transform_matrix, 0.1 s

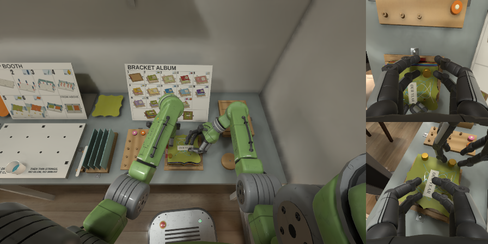R 421 -75 78, -17 69 -71, 97 25 1, 20, tips 19 -18 147, 18 18 147, -18 18 147, -18 -18 147. L 471 39 72, 2 14 -99, 100 -7 1, 28, tips 18 22 147, 18 -22 146, -18 -22 147, -18 22 146. Base. Head -5 57. Camera 101 -6 779, 54 -5 -84, -9 -100 0
right matrix: -0.184 0.968 -0.172 0.421 0.683 0.251 0.685 -0.075 0.707 0.008 -0.708 0.078; gripper: 0.020; thumb: 0.019 -0.018 0.147; index: 0.018 0.018 0.147; middle: -0.018 0.018 0.147; ring: -0.018 -0.018 0.147
left matrix: 0.069 0.997 0.016 0.471 0.988 -0.071 0.140 0.039 0.141 0.006 -0.990 0.072; gripper: 0.028; thumb: 0.018 0.022 0.147; index: 0.018 -0.022 0.146; middle: -0.018 -0.022 0.147; ring: -0.018 0.022 0.146
base: 0.000 0.000 0.000
head: -0.088 0.994

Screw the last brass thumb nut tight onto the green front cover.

right matrix: -0.181 0.967 -0.178 0.418 0.685 0.254 0.683 -0.075 0.706 0.001 -0.709 0.072; index: 0.018 0.018 0.146; middle: -0.018 0.021 0.147; ring: -0.018 -0.024 0.149
left matrix: -0.410 0.910 -0.054 0.463 0.901 0.414 0.131 0.037 0.142 0.005 -0.990 0.071; index: 0.018 -0.023 0.146; middle: -0.018 -0.022 0.146; ring: -0.018 0.022 0.147
